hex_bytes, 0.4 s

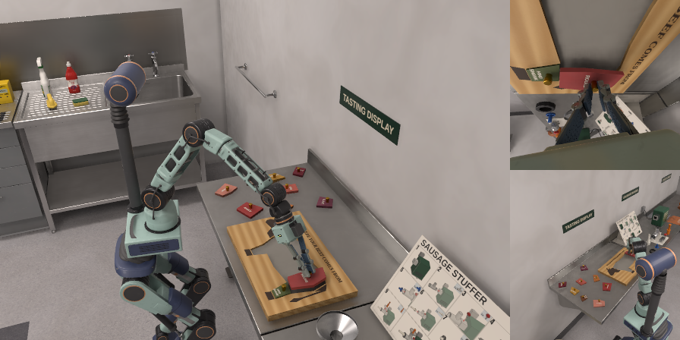R 154 1061 1140, 40 83 -39, 71 0 71, 15. Base. Camera 1142, -1 50 86, 100 2 0

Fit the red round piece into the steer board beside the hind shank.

82B7F0856800800800F12800800800
